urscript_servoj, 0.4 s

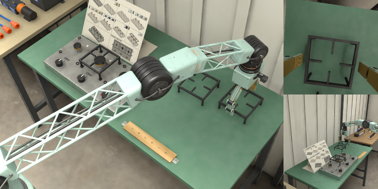R joints 20 75 32 0 73 -110, 1067 -375 44, 0 0 -100, -100 0 0, 176. Torso joints 147. Camera 22 -810 1435, 43 46 -78, 67 -74 -6
servoj([0.3476, 1.3139, 0.5537, 0.0026, 1.2751, -1.9160])
rq_move(1)
set_torso([0.147])

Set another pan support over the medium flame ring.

servoj([0.3475, 1.3139, 0.5565, 0.0026, 1.2714, -1.9159])
rq_move(59)
